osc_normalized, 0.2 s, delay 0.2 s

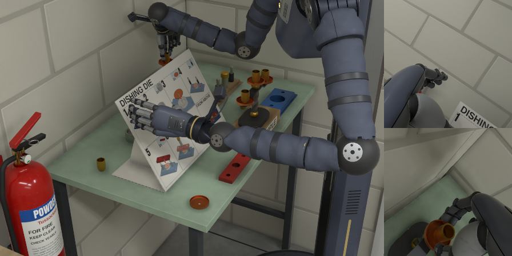R 441 -490 174, 0 0 -100, -29 -96 0, 36, tips 15 21 124, 24 73 125, 6 72 126, -10 41 66, -21 39 59. L 476 133 303, 36 -91 -18, -90 -29 -32, 96, tips 15 12 123, 21 -106 124, 4 -106 125, -13 -107 122, -28 -104 102. Base. Camera 447 1398 989, -4 -86 -51, -100 6 -2

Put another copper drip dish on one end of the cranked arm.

[-0.059, 0.001, 0.118, 0.000, 0.000, 0.000, 0.24, 0.000, 0.000, 0.000, 0.000, 0.000, 0.000, 0.000, 0.000, 0.000, 0.000, 0.000, 0.000, 0.000, 0.000, 0.000, 0.000, 0.000, 0.000, 0.000, 0.000, 0.000, -1.00, 0.000, 0.000, 0.000, 0.000, 0.000, 0.000, 0.000, 0.000, 0.000, 0.000, 0.000, 0.000, 0.000, 0.000, 0.000, 0.000, 0.000, 0.000]
